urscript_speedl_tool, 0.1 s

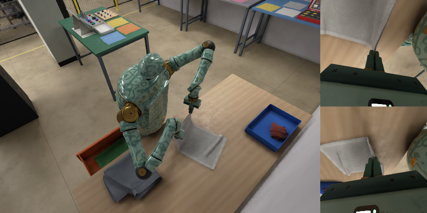R 43 1005 615, 11 97 23, -88 -1 47, 3. L 158 1005 824, -6 100 -8, -87 -1 49, 3. Base. Camera 1975, -5 75 66, 100 6 0

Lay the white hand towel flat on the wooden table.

speedl(in_tool([0.010, 0.070, 0.041, -0.40, 0.11, 0.02]), a=5) # right
rq_move(255) # right
speedl(in_tool([-0.005, 0.075, 0.042, -0.41, 0.00, 0.01]), a=5) # left
rq_move(249) # left
set_base([0.000, 0.000, 0.00])
